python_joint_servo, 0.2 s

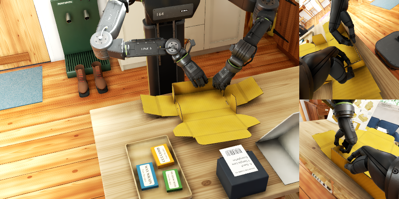R joints 63 33 -83 112 40 -55 81, 475 41 53, -13 44 -89, 97 25 -2, 0, tips 15 38 103, 18 49 105, 1 45 104, -10 42 101, -23 44 92. L joints 77 33 -88 78 103 -71 -41, 518 107 38, -20 22 -95, -7 97 24, 0, tips 13 -29 90, 17 -41 90, 6 -38 53, -8 -36 47, -18 -35 42. Torso joints 671. Base. Camera 1597 -351 896, -78 11 -62, 19 98 -7
right.servo_j([1.105, 0.568, -1.445, 1.954, 0.702, -0.958, 1.408])
right.gripper.move(0.000)
right.move_thumb(0.015, 0.038, 0.103)
right.move_index(0.018, 0.049, 0.105)
right.move_middle(0.001, 0.045, 0.104)
right.move_ring(-0.010, 0.042, 0.101)
right.move_little(-0.023, 0.044, 0.092)
left.servo_j([1.346, 0.571, -1.542, 1.369, 1.804, -1.238, -0.710])
left.gripper.move(0.000)
left.move_thumb(0.013, -0.029, 0.090)
left.move_index(0.017, -0.041, 0.090)
left.move_middle(0.006, -0.038, 0.053)
left.move_ring(-0.008, -0.036, 0.047)
left.move_little(-0.018, -0.035, 0.042)
torso.move(0.671)
base.move(0.000, 0.000, 0.000)

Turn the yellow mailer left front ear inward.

right.servo_j([1.103, 0.566, -1.448, 1.950, 0.704, -0.960, 1.408])
right.move_thumb(0.018, 0.070, 0.079)
right.move_index(0.016, 0.029, 0.095)
right.move_middle(0.004, 0.036, 0.099)
right.move_ring(-0.009, 0.038, 0.100)
left.servo_j([1.342, 0.571, -1.548, 1.372, 1.794, -1.233, -0.706])
left.move_thumb(0.013, -0.027, 0.090)
left.move_index(0.016, -0.043, 0.091)
left.move_ring(-0.009, -0.035, 0.047)
